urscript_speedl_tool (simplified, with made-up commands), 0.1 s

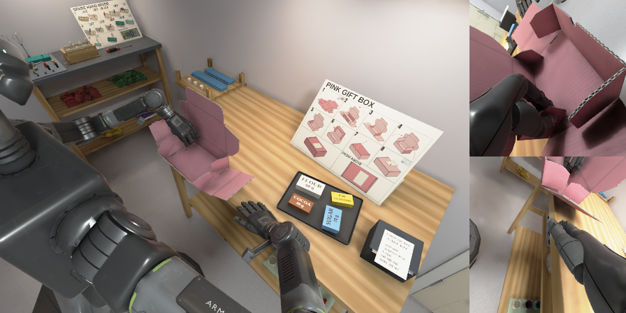R 61 717 341, -5 99 9, -43 -10 90, 29, tips 55 104 74, 27 143 97, 4 153 102, -18 145 97, -40 123 85. L -210 671 729, 16 97 17, -74 1 67, 0, tips 15 -38 123, 21 -51 126, 5 -49 124, -12 -44 120, -28 -88 110. Base. Camera 1530, 0 72 70, 100 0 0

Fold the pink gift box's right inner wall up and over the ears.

right: speedl(in_tool([0.027, 0.179, 0.024, -0.10, 0.03, -0.08]), a=5)
right: rq_move(177)
right: set_thumb([0.000, 0.000, 0.000])
right: set_index([0.000, 0.000, 0.000])
right: set_middle([0.000, 0.000, 0.000])
right: set_ring([0.000, 0.000, 0.000])
right: set_little([0.000, 0.000, 0.000])
left: speedl(in_tool([0.000, 0.000, 0.000, 0.00, 0.00, 0.00]), a=5)
left: rq_move(254)
left: set_thumb([0.000, 0.000, 0.000])
left: set_index([0.000, 0.000, 0.000])
left: set_middle([0.000, 0.000, 0.000])
left: set_ring([0.000, 0.000, 0.000])
left: set_little([0.000, 0.000, 0.000])
set_base([0.000, 0.000, 0.00])
